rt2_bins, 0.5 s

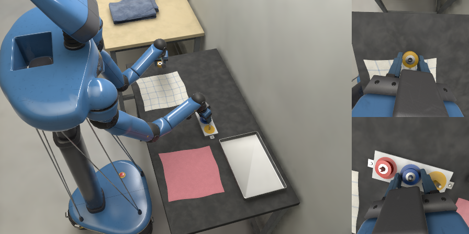R 618 45 33, 31 14 -94, 43 -90 0, 54. L 462 501 83, 6 34 -94, 98 -17 0, 41. Base. Camera 123 -1029 1508, 18 60 -78, 96 -26 2

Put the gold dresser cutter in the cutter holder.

0 124 120 169 126 128 130 108 152 49 130 127 128 59 170 128 128 128
